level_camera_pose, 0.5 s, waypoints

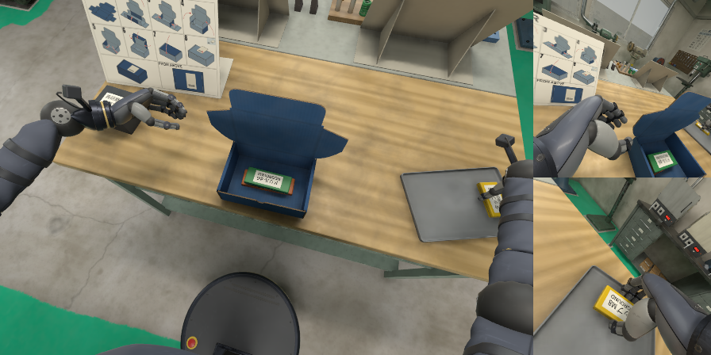R 631 657 214, 0 100 0, 100 0 6, 44, tips 16 17 124, 21 76 125, 4 76 125, -12 76 122, -27 71 110. L -221 492 365, 86 47 -22, -25 0 -97, 26, tips 15 -26 124, 21 -67 125, 4 -67 125, -13 -68 121, -27 -70 109. Base. Camera 1527, -1 92 39, 100 1 0
R658664304500600500600500506044t500500500i500500500m500500500r500500500l500500500 L445623341586547478475500403026t500500500i500500500m500500500r500500500l500500500 B500500500

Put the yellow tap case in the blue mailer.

R648650302500600500599500516029t501530493i500483497m500490498r500496499 Li500501500m500501500l499500500
